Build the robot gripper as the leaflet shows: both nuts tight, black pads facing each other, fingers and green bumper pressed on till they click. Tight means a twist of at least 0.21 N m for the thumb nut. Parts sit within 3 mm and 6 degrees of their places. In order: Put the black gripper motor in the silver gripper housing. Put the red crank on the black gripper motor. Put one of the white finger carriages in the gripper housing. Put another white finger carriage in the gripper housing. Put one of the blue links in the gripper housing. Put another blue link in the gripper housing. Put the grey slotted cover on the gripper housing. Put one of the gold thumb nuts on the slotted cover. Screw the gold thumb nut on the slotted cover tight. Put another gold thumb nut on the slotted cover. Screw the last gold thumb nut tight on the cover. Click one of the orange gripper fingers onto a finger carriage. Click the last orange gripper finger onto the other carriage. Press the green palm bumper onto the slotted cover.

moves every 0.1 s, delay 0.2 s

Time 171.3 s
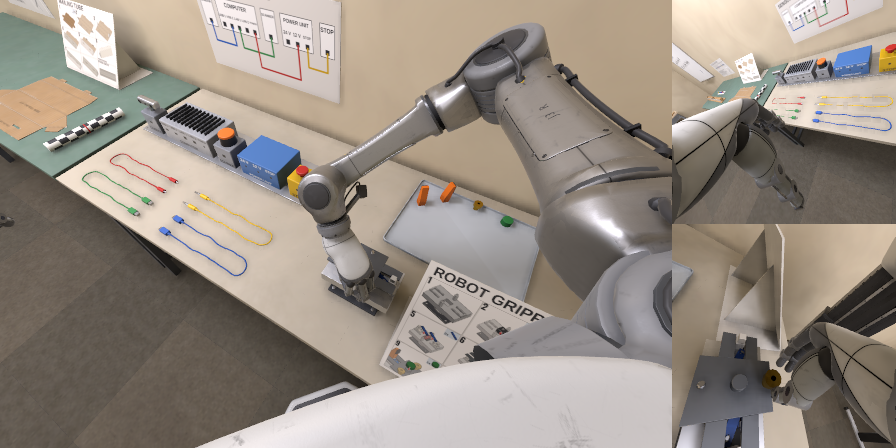C554 R511649320500600501549501413036t514521635i526573635m507574635r489544571e566553354 L372591301500600500531500405104t509510633i525388635m506387635r489387631e349568197

R497500514
R485500508t500501500
R477499498
R475499489e474502503
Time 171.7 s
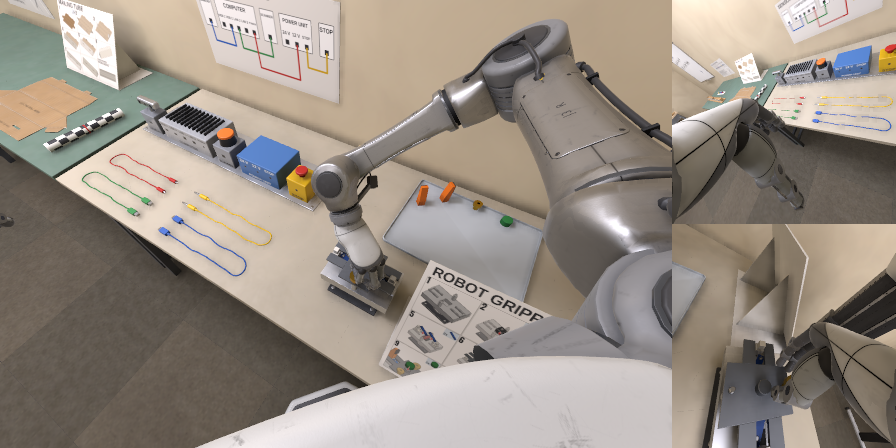C554 R513650326500600500549500413031t515528634i526574636m507574635r489544571e565553354 L372591301500600500531500405104t509510633i525388635m506387635r489387631e348568197

R481500483m499492498e480501502
R490500481i499495499m499494498
R504499484i499493499m500499500
R517500491i500498499
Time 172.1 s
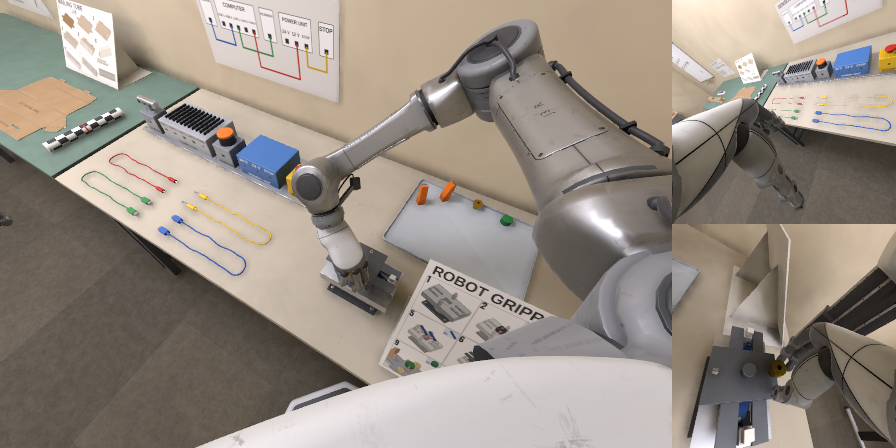C554 R505649321501600500549500413032t515527634i526577636m507574635r489544571e558554355 L372591301500600500531500405104t509510633i525388635m506387635r489387631e348567197

R525499501m500501501
R527500510i500501500m500501500
R521500516
R511500517t501507499
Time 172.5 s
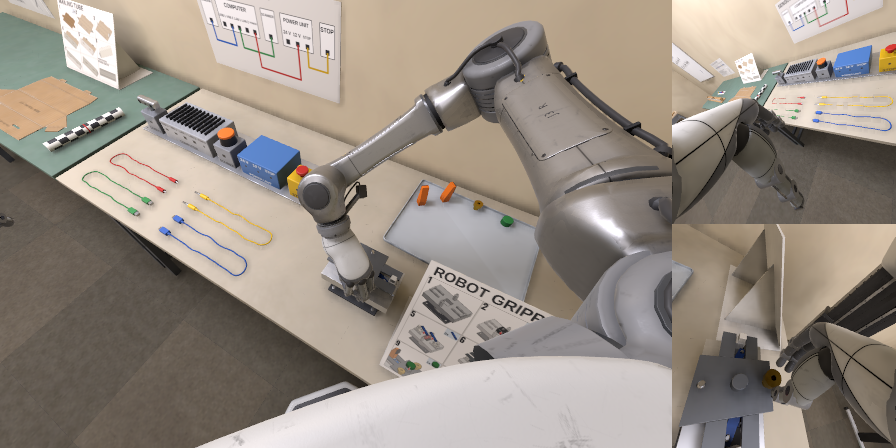C554 R511649319500600500549501413036t514521635i526573635m507574636r489544571e565553354 L372591301500600500531500405104t509510633i525388635m506387635r489387631e349568197

R497499514
R485500508t500501500
R478500498
R475499489
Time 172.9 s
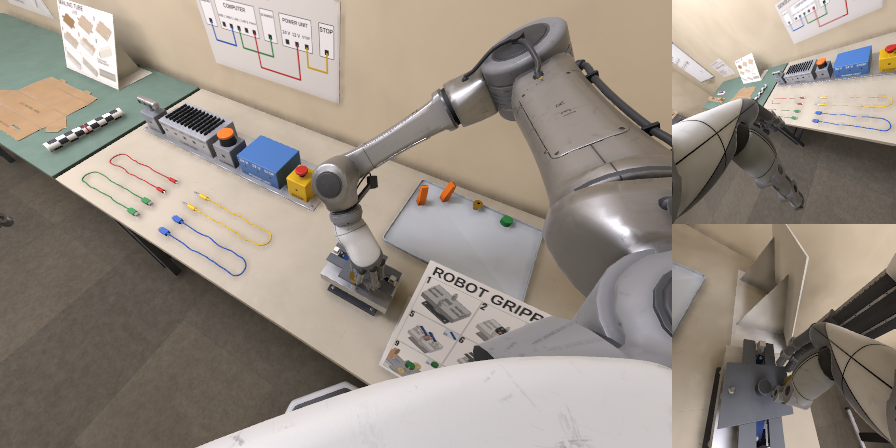C554 R513650326500600500549500413031t515527634i526574635m507575635r489544571e565553354 L372591301500600500531500405104t509510633i525388635m506387635r489387631e348568197

R481500483m499493499
R490500481m500495499
R504499485i499494499m500499500
R516499491i500498500
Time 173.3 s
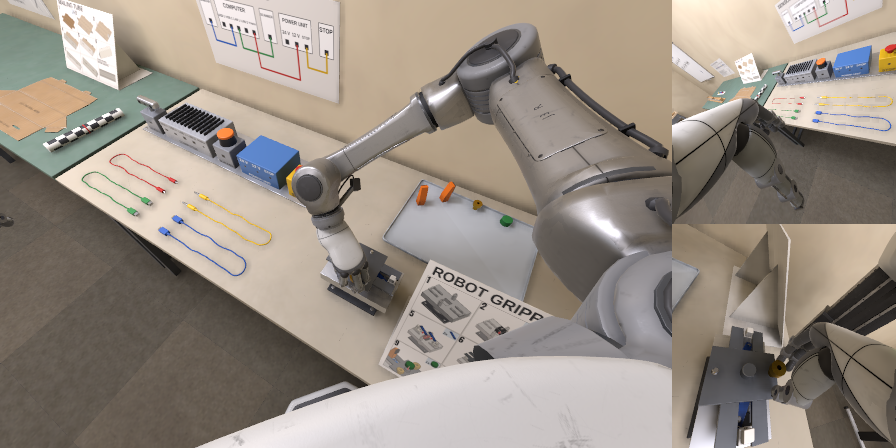C554 R505650321501600500549500413032t515527634i526577636m507574635r489544571e558555355 L372591301500600500531500405104t509510633i525388635m506387635r489387631e348568197

R525499501i500500501
R526500510i500501500
R521500516
R511500517t501507499
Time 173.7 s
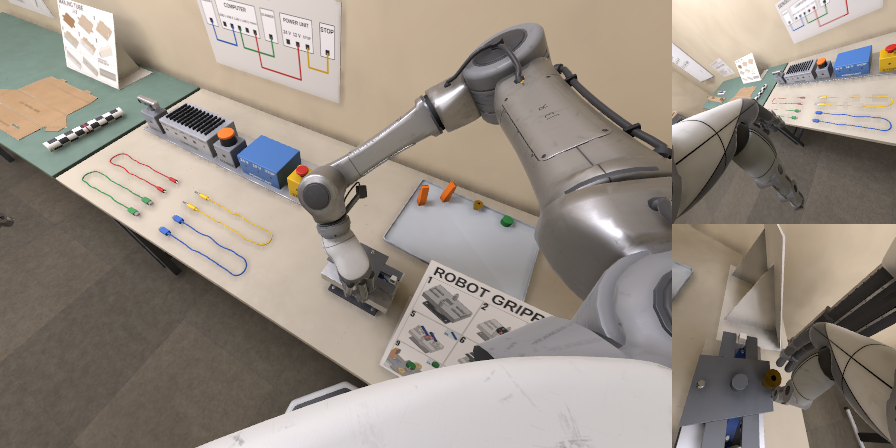C554 R511650320500600501549501413036t514521635i526574636m507574635r489544571e566553354 L372591301500600500531500405104t509510633i525388635m506387635r489387631e349568197

R497499514
R485500508t500501500
R478500498
R475500489t500499500e474502503
